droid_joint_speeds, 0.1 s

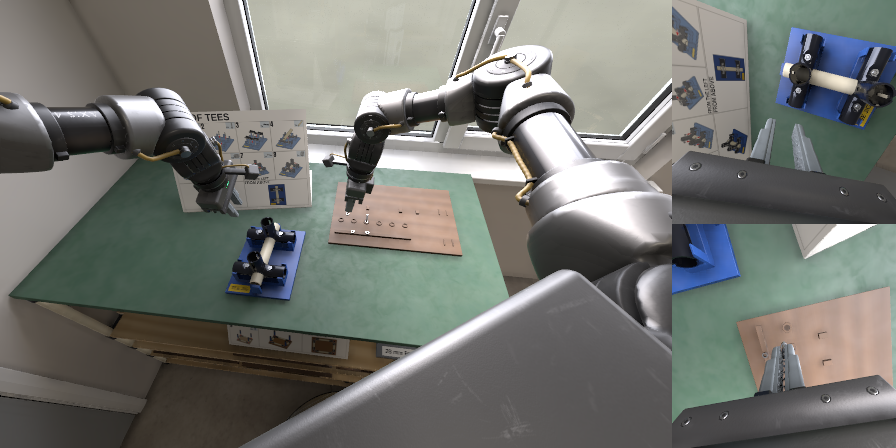R joints 95 37 -118 87 -56 6 -97, 585 -294 86, 8 13 -99, 85 -53 0, 4. L joints 106 -3 -125 73 -49 14 -131, 637 3 168, 22 -14 -97, -82 51 -26, 24. Torso joints 764. Base. Camera 120 -32 654, 57 -27 -77, -43 -90 0

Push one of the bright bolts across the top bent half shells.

[-0.30, 0.48, 0.43, 0.59, 0.90, -0.29, -0.01, 1.00, 0.00, 0.01, 0.00, 0.00, 0.01, 0.00, -0.01, 0.78, 0.000, 0.000, 0.000, 0.00]
